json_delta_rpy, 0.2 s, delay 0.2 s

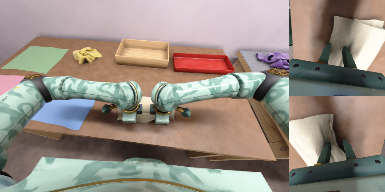R 352 -53 15, 7 0 -100, -100 -1 -7, 34. L 350 69 15, 7 1 -100, 100 2 7, 32. Base. Camera 168 4 482, 54 3 -84, 6 -100 0

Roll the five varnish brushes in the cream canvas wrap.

{"right": {"position": {"x": -1.6, "y": -0.1, "z": 15.6}, "grip": 0.46}, "left": {"position": {"x": -1.7, "y": -0.1, "z": 15.2}, "grip": 0.45}}
